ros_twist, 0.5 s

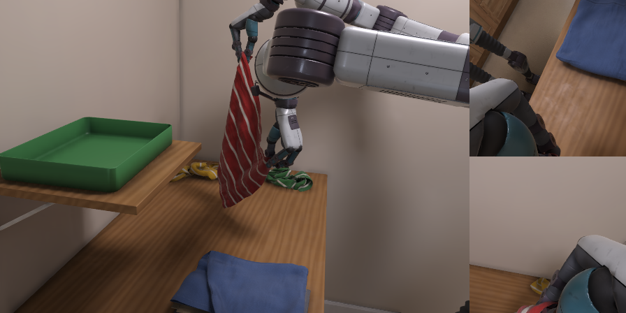R 741 -339 535, -2 11 -99, 94 -34 -6, 0, tips 21 47 154, 30 63 155, 6 61 154. L 603 -153 259, 41 -28 -87, 71 -50 50, 0, tips 19 -47 153, 30 -61 154, 6 -61 155. Base. Camera 468 974 669, 20 -92 -33, -97 -23 4

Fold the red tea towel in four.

right_twist: {linear: {x: -0.036, y: 0.006, z: 0.032}, angular: {x: -0.09, y: 0.08, z: -0.38}}
right_gripper: {position: 0.000}
right_thumb: {thumb_x: 0.000, thumb_y: 0.000, thumb_z: 0.000}
right_index: {index_x: 0.000, index_y: 0.000, index_z: 0.000}
right_middle: {middle_x: 0.000, middle_y: 0.000, middle_z: 0.000}
left_twist: {linear: {x: 0.048, y: -0.036, z: -0.048}, angular: {x: -0.02, y: -0.03, z: -0.03}}
left_gripper: {position: 0.000}
left_thumb: {thumb_x: 0.000, thumb_y: 0.000, thumb_z: 0.000}
left_index: {index_x: 0.000, index_y: 0.000, index_z: 0.000}
left_middle: {middle_x: 0.000, middle_y: 0.000, middle_z: 0.000}
cmd_vel: {linear: {x: 0.000, y: 0.000}, angular: {z: 0.000}}
